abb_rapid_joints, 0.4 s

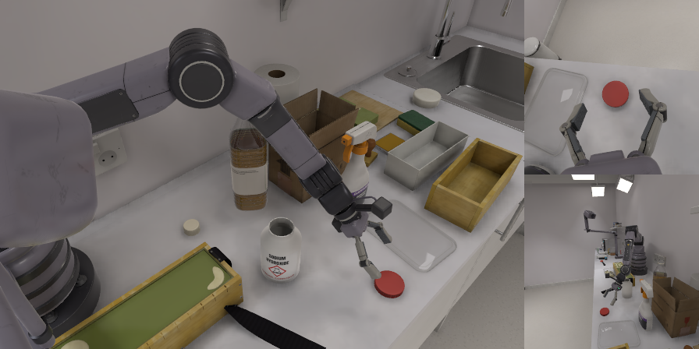R joints 31 69 78 -96 23 -54, 500 -394 76, 26 -62 -74, -93 -38 0, 76. Camera 35 -593 678, 50 57 -66, 74 -67 -1
MoveAbsJ [31.1,68.8,78.0,-96.1,23.5,-54.2], vmax, fine, tool0;
g_MoveTo 76.5;

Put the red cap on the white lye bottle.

MoveAbsJ [31.7,70.7,75.3,-94.9,23.1,-56.0], vmax, fine, tool0;
